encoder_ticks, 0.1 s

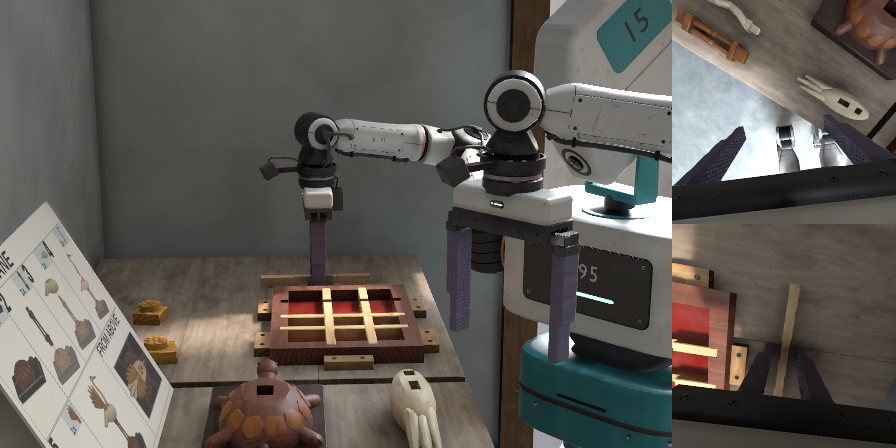R joints 71 137 -58 115 -70 100 22, 126 -568 797, 0 0 -100, -63 -78 0, 36. L joints 141 20 -112 80 -44 97 -126, 429 98 936, 0 0 -100, 0 -100 0, 128. Torso joints 92. Base. Camera 1332 816 1342, -65 -72 -24, -74 67 -1
2852,3609,1383,3353,1256,3186,2298,36,3649,2276,775,2963,1549,3156,616,128,92,0,0,2048

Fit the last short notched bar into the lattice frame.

2852,3609,1383,3353,1256,3186,2298,0,3649,2276,775,2963,1549,3156,616,128,92,0,0,2048
